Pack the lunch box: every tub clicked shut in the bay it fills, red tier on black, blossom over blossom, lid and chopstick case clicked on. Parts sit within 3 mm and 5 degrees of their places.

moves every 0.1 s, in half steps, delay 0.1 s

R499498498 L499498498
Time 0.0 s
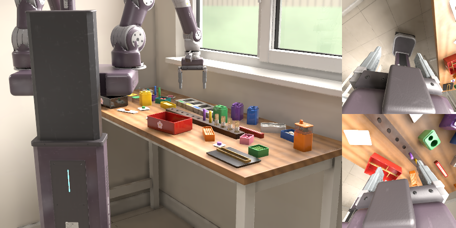C514 R524589734500600500600500497094e498474707 L380571756500600501600500496094e373461711

B502501497
B507505490
B514511480
B521516470
B528520461
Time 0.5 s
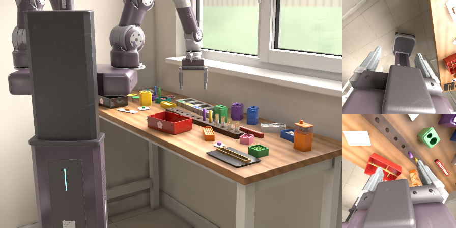C514 R525589733500600500600500493094e497474708 L382571761500600501600500492094e373461715

L495502504 B535524452
B541528444
B546531437
B550534431
B554536427
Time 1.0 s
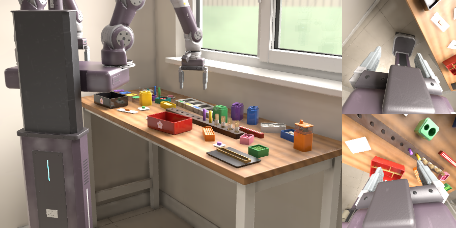C514 R525589732500600500596500473094e494474712 L390571788500600501596500473094e372461742

B557537423
B559538420
B559539418
B558539420
B558538421
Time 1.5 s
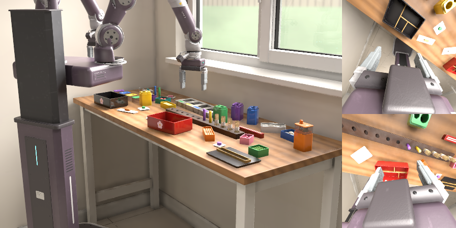C514 R525589730500600500584500446094e489474719 L412571823500600500584500446094e382461783

B555537425
B552535429
B548532434
B544529440
B539526447
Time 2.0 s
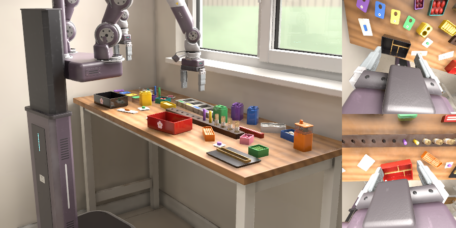C514 R524589728500600500567500426094e487474727 L440571847500600500567500425094e401461818

B532522456
B525518465
B518514474
B511508484
hold
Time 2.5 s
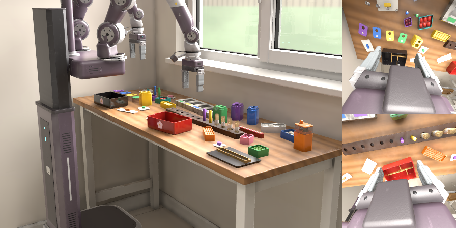C514 R524589727500600500556500417094e487474732 L457571857500600500556500417094e416461835

hold
hold
hold
hold
hold
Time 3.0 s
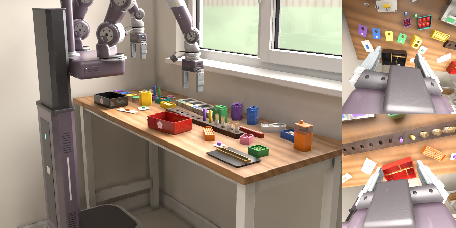C514 R524589726500600500556500417094e487474732 L458571856500600501555500417094e417461836

hold
hold
R496498501500500500460 L497498500500500500460
R487500512500500500460 L498504504500500500460
R477504530500502500460 L501510512500500500460
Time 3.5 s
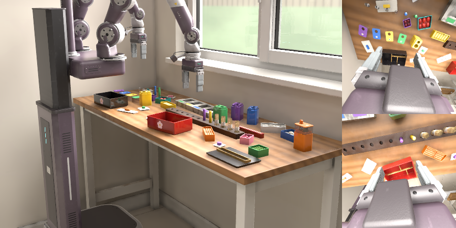C514 R524589727500600500556500417074e487474732 L458571856500600500555500417073e417461836

R461508552500502500469 L504518519500498500483
R444510572500504500500 L506524528500496500500
R430512590500506500500 L508536537500494500500
R422516599500506500500 L513544543500494497500
R418518604502506499500 L515550549500492497500
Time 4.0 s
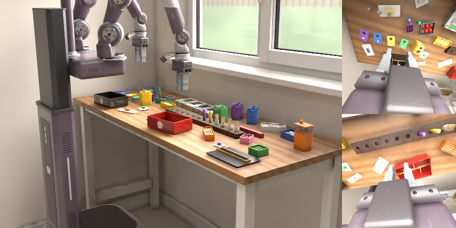C514 R511592744500600499553499415027e484472741 L460578863500600500558500419041e422465841

R418516604503508500500 L514552552502492499500
R420516603503508500500 L515554554502490499500
R418518604501508502500 L517556552502490499500
R418518604501508502500 L516558551502490499500
R418518604503508500500 L513560548502490499500
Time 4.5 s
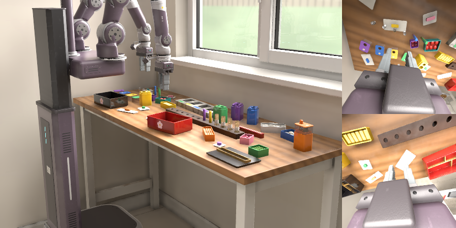C514 R490598772500600499547499412027e477473761 L465593877500600500565500424041e431478852

R418520604503508500500 L514564542502490499500
R420524603503508500500 L512566536502490499500
R424536595503506500500 L509566526502492499500
R433550584503506500500 L505562516502494499500
R452564556 L502552506
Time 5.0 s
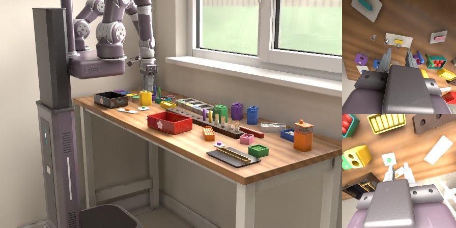C514 R471605798501600499541499409027e464479784 L468611887500600500571500429041e438494862

R470570530 L500540500502498499500
R486560511501502502500 L500526497
R496540501503502500500 L499514496
R498520497
L499500498
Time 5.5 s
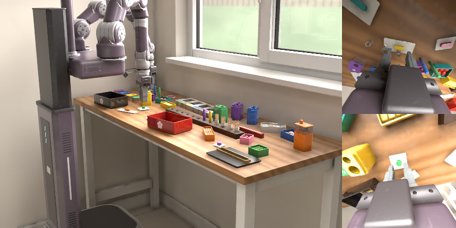C514 R466619804500600500539500408027e461493795 L468620888500600500572500430041e440502864

L499498498
hold
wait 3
R499498496 L498496497
hold
hold
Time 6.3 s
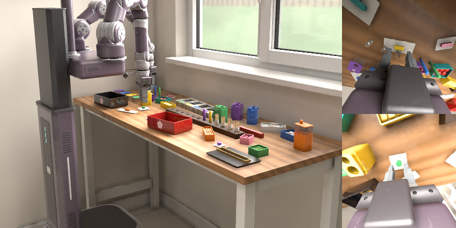C514 R465620804500600500539500408027e461494795 L468620888500600501572500430041e440502864

hold
R498512497 L502510499
R498524497500498500500 L503524500
R498532497 L503534500
R499534498 L502536499
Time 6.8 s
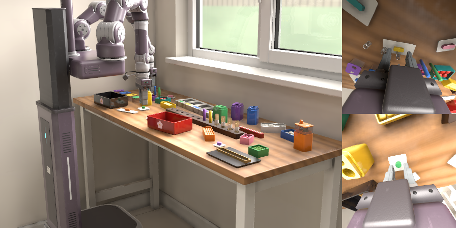C514 R465623804500600500539500408027e462497795 L469623888500600501572500430041e441505865

R499526498 L502524499500500500500
R498514497 L499512498
Re513502528
Re515498529
Re516498531 L499498498
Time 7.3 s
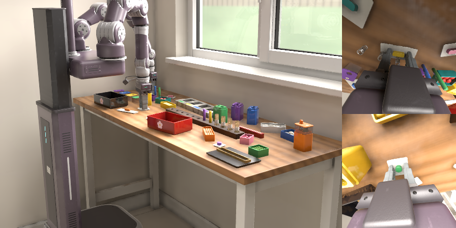C514 R465628804500600500540500408027e462502796 L469628888500600500572500430041e442510866

Re516498531
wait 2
R499500496500500500473 L499498498500500500460
hold
R499498498
L500498497
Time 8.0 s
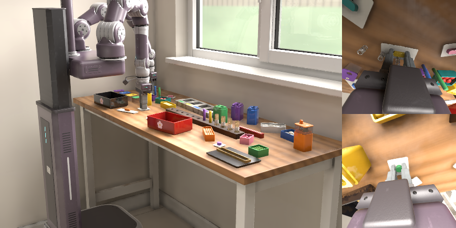C514 R465628804500600500540500408016e462502796 L469628888500600500572500430031e442510866

hold
R499494498 L507494500
R500486497 L515492504
R500476497e494480489 L524494505
R499470498e496474488 L528496507
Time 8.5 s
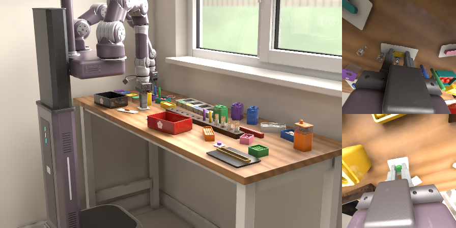C514 R465627804500600500540500408016e462501796 L471628889500600500572500430031e443510866

R499460498e494466485 L529496505
R499450498 L530490507
R499442498 L525474503
R500438500 L521450504
R499442498 L512424503
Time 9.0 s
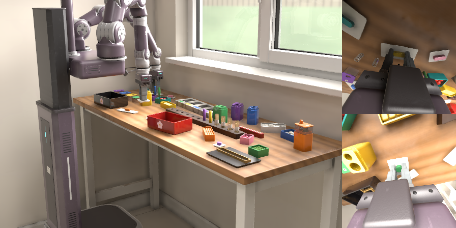C514 R465615804500600500540500408016e459491791 L478625891500600500572500430031e445512865

R499450498 L504410499
R499460498 L499414498
R499472498 L499432498
R500484500 L500458500
R500492500 L499480498
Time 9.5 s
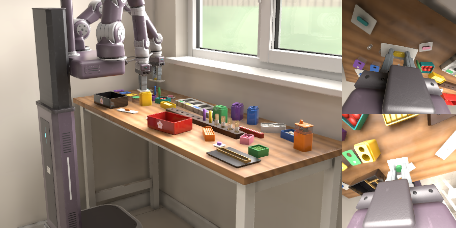C514 R465604804500600500540500408016e456481785 L480605891500600501572500430031e441498862

L499492498
R499498498
hold
hold
L490498490
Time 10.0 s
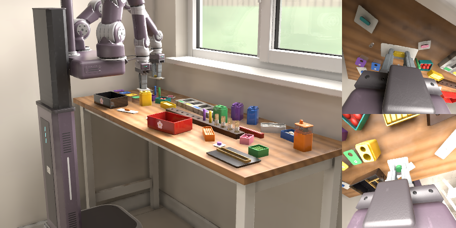C514 R465603804500600500540500408016e456480784 L480603891500600500572500430031e441496861

L482498479
L470498467
L460498457
L459496456
L463498461
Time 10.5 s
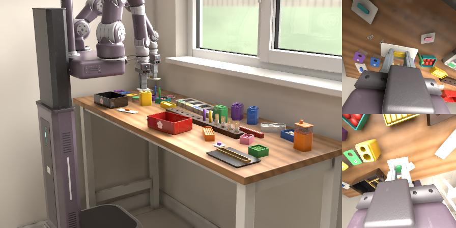C514 R465603804500600500540500408016e456480784 L473603884500600501572500430031e439491859

L476498475
L489498488
L495498494
hold
L499498498
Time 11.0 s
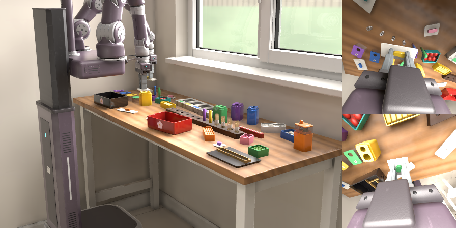C514 R465603804500600500540500408016e456480784 L469603879500600500572500430031e437488856

hold
B500499500
B501493500
B503482500
B505470500
B506458500
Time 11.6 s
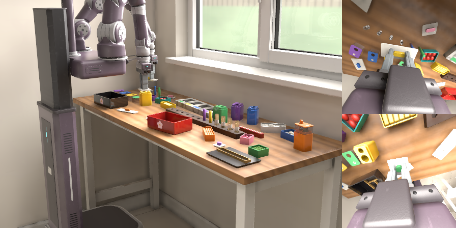C514 R468603801500600500540499408016e459480782 L472603877500600500572499430031e439488854

B507448501
B509441501
B510437501
B510436500
B509439500
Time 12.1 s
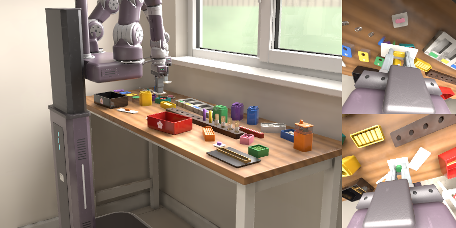C514 R489603778500600500540500408016e478480761 L492603854500600500572500430031e458488833

B508443500
B507449501
B506459500
B505471500
B503484500
